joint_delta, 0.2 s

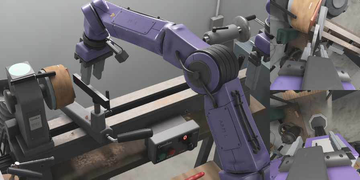R joints 153 12 81 91 112 117 -142, 290 44 1296, 0 0 -100, 0 -100 0, 94. L joints 144 -2 -22 63 39 -87 20, 616 368 1194, 16 7 -99, 24 -97 -3, 30. Torso joints 776. Camera -306 756 1959, 67 -38 -63, -49 -87 2

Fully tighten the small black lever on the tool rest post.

R501500500499500501499500 L528547591513385518553470
